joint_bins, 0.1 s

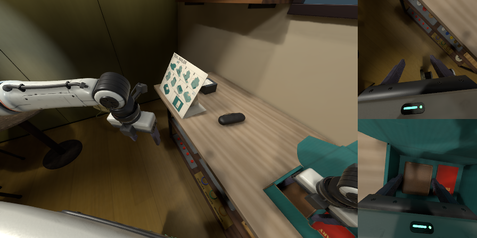R joints 51 82 -76 129 55 -78 106, 340 -395 21, 15 -21 -97, -80 -60 0, 103. L joints 89 56 -87 130 79 -88 74, 395 201 149, 21 0 -98, 0 -100 0, 88. Torso joints 370. Base. Head 12 45. Camera 150 17 542, 69 15 -71, 21 -98 0

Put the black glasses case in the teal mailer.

135 133 136 135 140 119 124 204 128 128 128 128 128 128 128 174 128 128 128 128 128 128
